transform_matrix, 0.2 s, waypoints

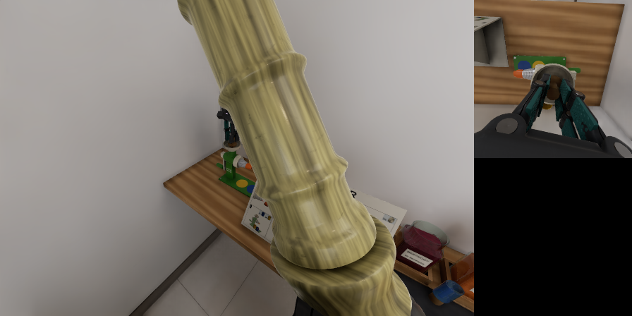R 695 -498 255, 1 1 -100, 100 -5 1, 21. Base. Head -39 34. Camera 119 -57 636, 64 -52 -56, -63 -78 0
matrix: 0.055 0.998 0.008 0.695 0.998 -0.055 0.013 -0.498 0.013 0.007 -1.000 0.255; gripper: 0.021
base: 0.000 0.000 0.000
head: -0.684 0.599

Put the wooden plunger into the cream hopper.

matrix: 0.055 0.998 0.008 0.695 0.998 -0.055 0.012 -0.498 0.013 0.008 -1.000 0.249; gripper: 0.000
head: -0.682 0.599
